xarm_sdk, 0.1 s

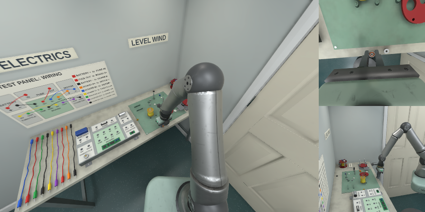R 481 147 39, 13 9 -99, 58 -81 0, 18. Head 2 45. Camera 13 153 720, 70 3 -71, 4 -100 0
arm.set_servo_cartesian([481.2, 147.2, 38.7, 179.8, -9.0, 35.7])
arm.set_gripper_position(136)
head.move(2.2, 45.4)

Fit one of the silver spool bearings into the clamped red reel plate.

arm.set_servo_cartesian([510.2, 123.4, 59.7, 180.1, -8.6, 31.6])
arm.set_gripper_position(0)
